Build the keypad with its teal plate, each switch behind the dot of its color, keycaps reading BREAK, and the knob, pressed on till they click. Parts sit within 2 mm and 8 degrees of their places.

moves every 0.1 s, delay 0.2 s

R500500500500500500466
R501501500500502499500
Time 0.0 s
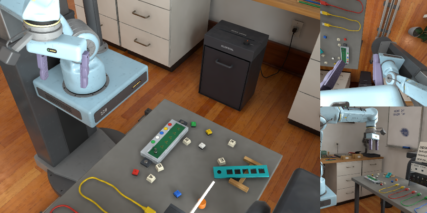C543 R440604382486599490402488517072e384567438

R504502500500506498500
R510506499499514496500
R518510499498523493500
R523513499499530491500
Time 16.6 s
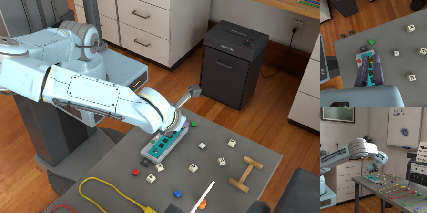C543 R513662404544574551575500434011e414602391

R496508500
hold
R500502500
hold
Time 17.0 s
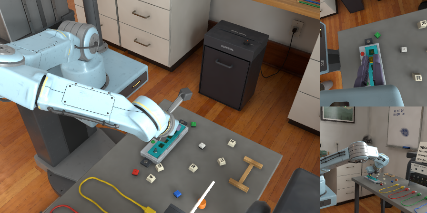C543 R509665404540573555581500441011e411606390

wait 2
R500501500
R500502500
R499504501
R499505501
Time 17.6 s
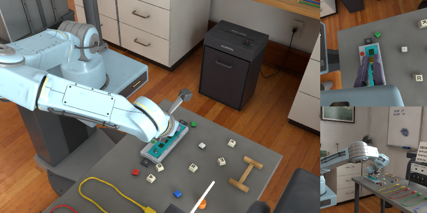C543 R509665404540573555581500441011e411606390

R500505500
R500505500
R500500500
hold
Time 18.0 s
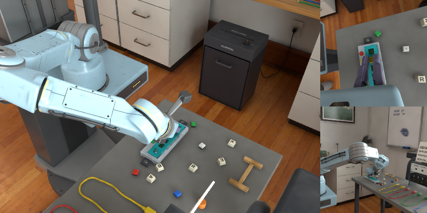C543 R509667404540573555581500441011e411607390

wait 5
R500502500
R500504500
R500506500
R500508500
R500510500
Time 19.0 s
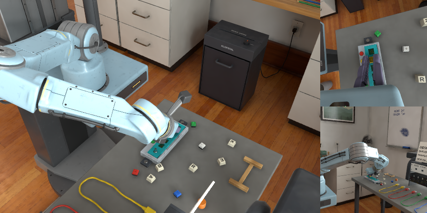C543 R509667404540573555581500441011e411607390

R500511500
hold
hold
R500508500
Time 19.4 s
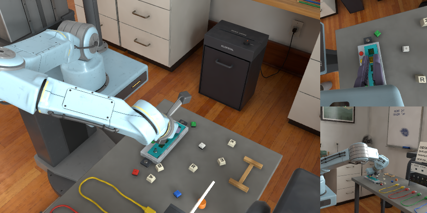C543 R509667404540572556581500441011e411607389

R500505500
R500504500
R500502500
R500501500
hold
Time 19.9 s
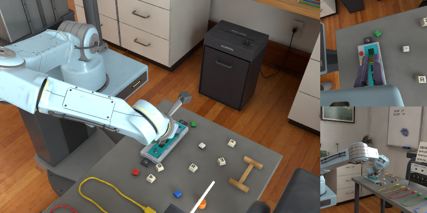C543 R509667404540573555581500441011e411607390

R500500500
R500500500500500500510
R500499500500500500507
hold
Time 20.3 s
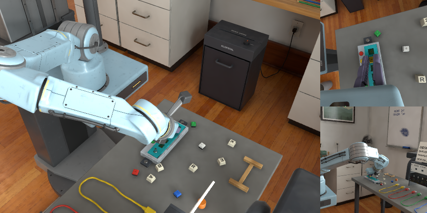C543 R509667404540573555581500441011e411607390

hold
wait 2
R500497500
R501493499498498500503
R502490494491490498500
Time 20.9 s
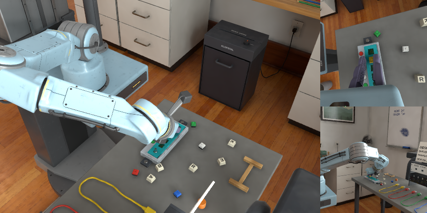C543 R509667404540573555581500441018e412606390

R503490489483481496500
R504493485476471495500
R504496483472463496500
R504499481472459498500
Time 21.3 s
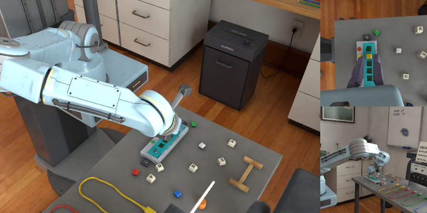C543 R510663401533581549591488459021e414602391

R503500481474458501500
R503501480477456504500
R502502480480455506500
R501503479483453509500
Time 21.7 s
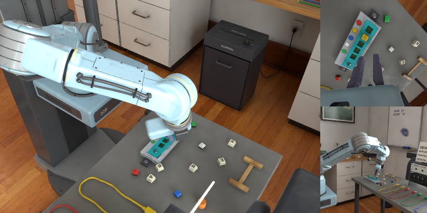C543 R511662393510596526595483526021e427594394

R501503479485453512500
R502502478488453516500
R500501477491455518500
R500501477494456521500
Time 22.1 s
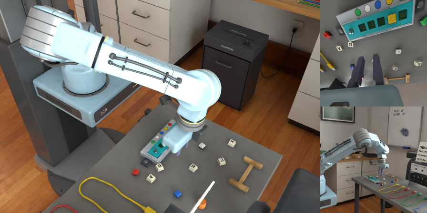C543 R512663385489599504563504578021e441588398

R501501477496457523500
R501501476499459526500
R500500476501462528500e529510504
R500501476503466527500e521518496
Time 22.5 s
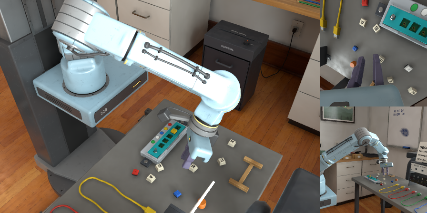C543 R512663375465591479498522598021e457586403

R498503477504471525500e515519493
R496504483503481518500e508515494
R496505490501491509500e502510494
R497504495500497503500e498506495
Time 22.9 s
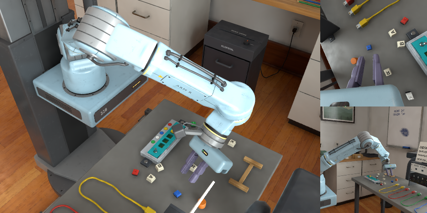C543 R512663364446573459442503581021e467592403

R498502499500499501500e497504496
Re497504496
hold
hold
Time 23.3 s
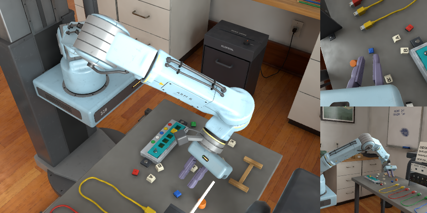C543 R511664362444571456438500579021e467595401

hold
R496504496
R491508493
R489512491
R490512492
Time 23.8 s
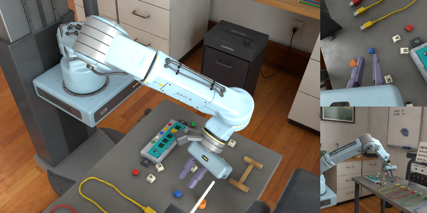C543 R510665361444571456438500579021e466596400

R494509493e493508493
R497506496
hold
hold
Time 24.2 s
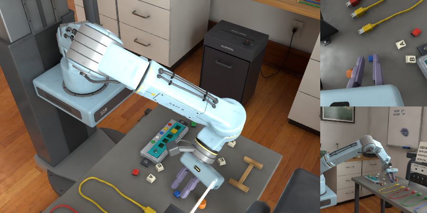C543 R506670358444571456438500579021e463599397

R500500500500500500485
hold
hold
hold
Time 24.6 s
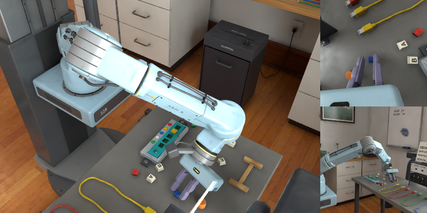C543 R506670358444571456438500579020e462600396

hold
hold
hold
hold
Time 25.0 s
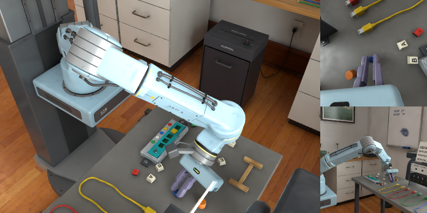C543 R506671358444571456438500579012e463600396

R500496500
R500491500
R499483505500499500500
R498478512500497500500
R497480527500495499500
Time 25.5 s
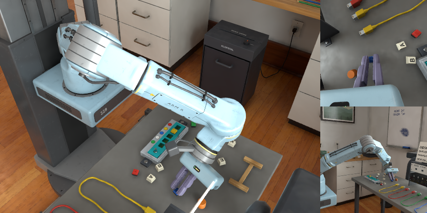C543 R506669358444571456438500579011e462599397

R496487541501493499500
R496493549501491500500
R496497552500490500500
R496500552500490500500
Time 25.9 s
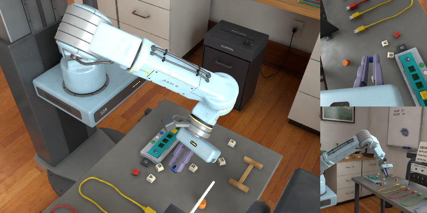C543 R504661371449571452431500573011e458589401

R496501550500491500500e500492507
R496504543500493501500e503497504
R497506534500494501500
R499507519
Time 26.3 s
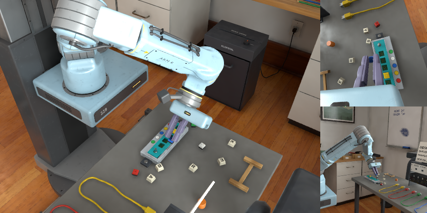C543 R503660390456571445422501563011e456583405

R500508507501499500500
R500506501
hold
hold
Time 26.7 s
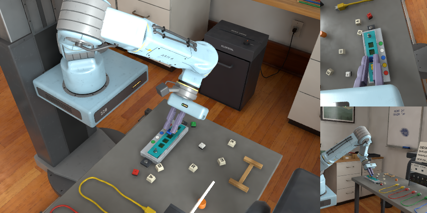C543 R502664400459571443419500559011e458584406

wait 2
R500501500
R500503499
R500505499
R500505500
R500504500
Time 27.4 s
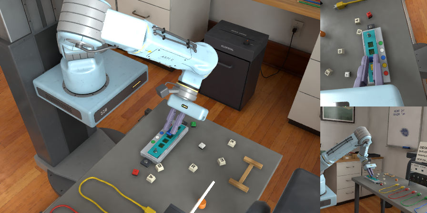C543 R502664400459571443419500558011e459585405

R500504500
R500504500
R500504500
R500500500
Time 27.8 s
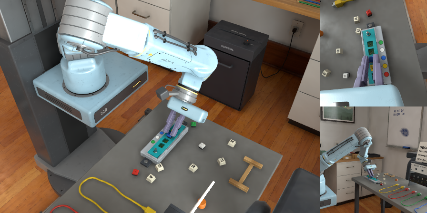C543 R502666400459571443419500558011e459586404

hold
hold
hold
hold
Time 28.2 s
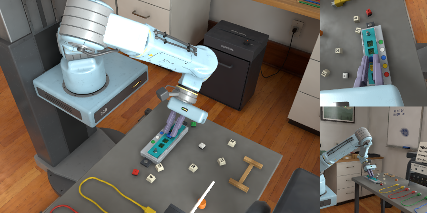C543 R502667400459571443419500558011e460586404

hold
R500502500
R500504500
R500506500
R500508500
R500510500
R500511500
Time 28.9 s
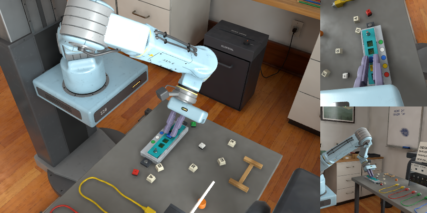C543 R502667400459570442419501559011e460586404

R499511500
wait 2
R500508500
R500506500
R500504500
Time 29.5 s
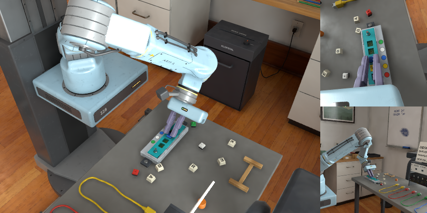C543 R502667400459570441419502559011e461586405

R500502500
hold
R500501500
R500500500
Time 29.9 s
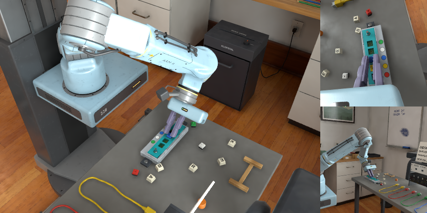C543 R502667400459570442419500559011e460586405

R500500500500500500510
R500500500500500500507
hold
hold
hold
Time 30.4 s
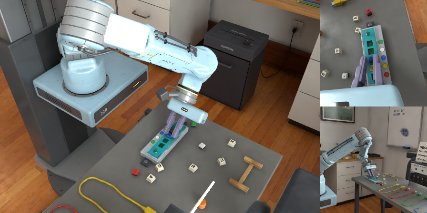C543 R502667400459571443419500559019e460586404

hold
R500497500
R500493502500499500500
R503489506501496499500
R508488512502492499500
R513491518503487499500
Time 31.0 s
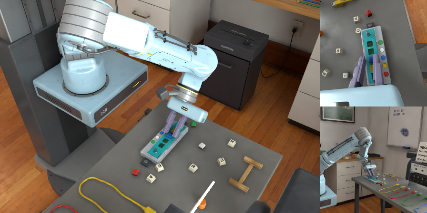C543 R502666400459571443419500558019e459585405

R517495522503484499500
R519498523503482499500e507499503
R519499523502482499500e509501503
R519501523501482499500e511501504
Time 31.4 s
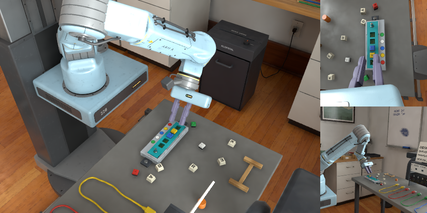C543 R507662407470574439410499543019e460582408

R519501522500483499500
R517503518500485499500
R513504512500488500500
R508505505500492500500
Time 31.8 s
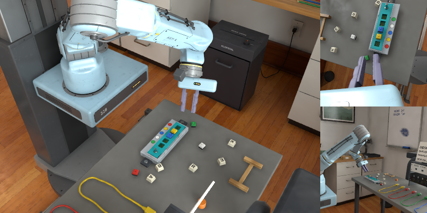C543 R516662417488575435402500518019e464582410

R504505499500496500500
R501504497
hold
hold
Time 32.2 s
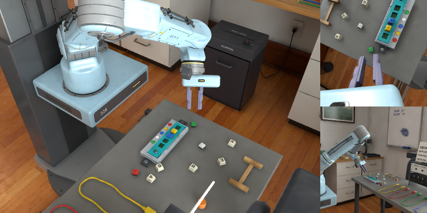C543 R520663420497575434400500505019e467583410

hold
hold
R499505494
R499510489
R500514487
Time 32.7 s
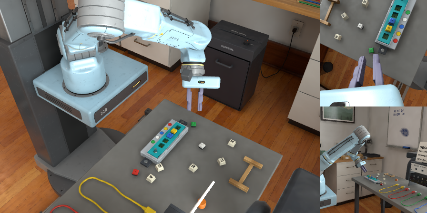C543 R520664419497575434400500505019e467583410

R501514488500499499500
R500511491
R500507496
R500503499
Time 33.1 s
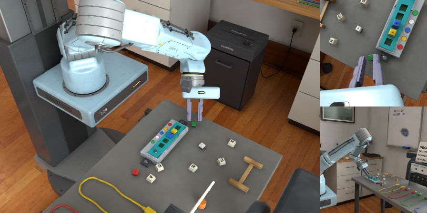C543 R520670414498575434400500504019e466586407

hold
hold
R500500500500500500488
hold
hold
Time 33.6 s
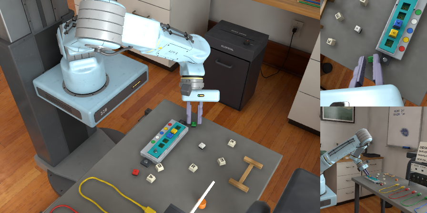C543 R520671413498575434400500504019e467588406

hold
hold
hold
hold
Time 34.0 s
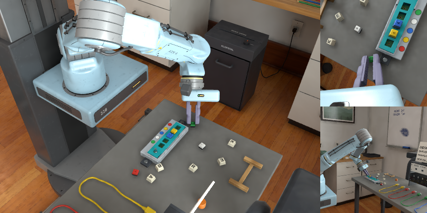C543 R520671413498575434400500504012e467588406

hold
R500496500
R499490499
R496480496500503500500e487489503
R491473491501507500500e480486503
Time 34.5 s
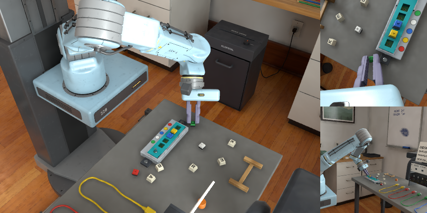C543 R520670413498575434400500504011e466587406

R483477484502512500500
R477485478502517500500
R475493476501519500500
R474498476500519500500
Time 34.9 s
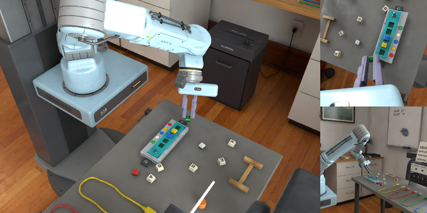C543 R515661409491576435401500514011e458582407

R474501476500518501500
R475503477499518501500e487504493
R478507479498516501500
R482511482498514501500
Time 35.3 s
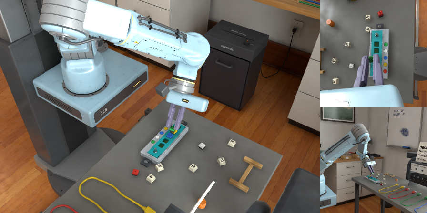C543 R503659398471576442410500544011e450580406

R489511490499508501500
R496510497
R500506500
hold
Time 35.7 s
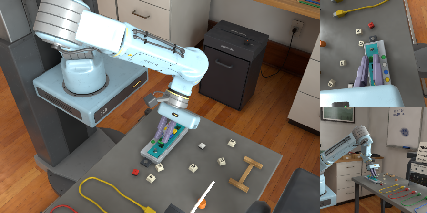C543 R496664391461575446419500558011e448584403

R500500500
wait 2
R500501500
R500502500
R500503500
R500504500
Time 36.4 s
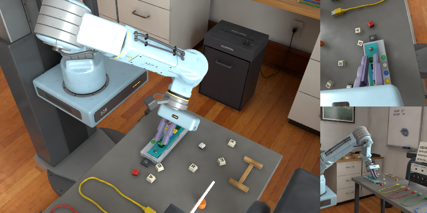C543 R496665391462575446419500558011e448585402

R500505500
R500505500
R500504500
R500500500
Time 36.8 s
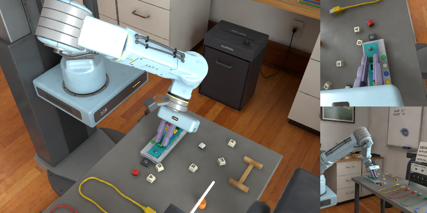C543 R496667391461575446419500558011e449586401

hold
hold
hold
hold
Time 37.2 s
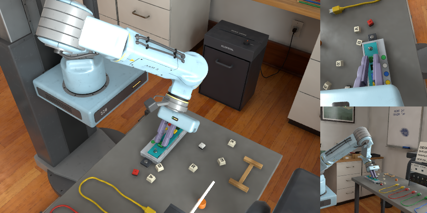C543 R496667392462575446419500558011e449586401

hold
R500502500
R500504500
R500506500
R500508500
R500509500
R499511500
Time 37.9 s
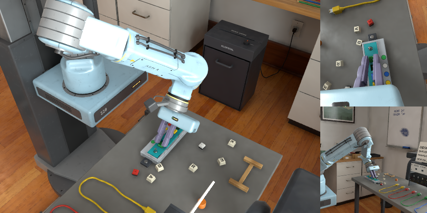C543 R496667392462575446419501558011e449586401

hold
hold
R500508500
R500505500
R500504500502500500500
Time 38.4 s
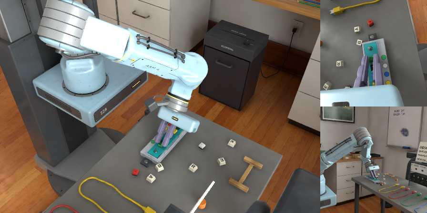C543 R496667392462574445419502558011e450586401

R500502500
R500501500
hold
R500500500
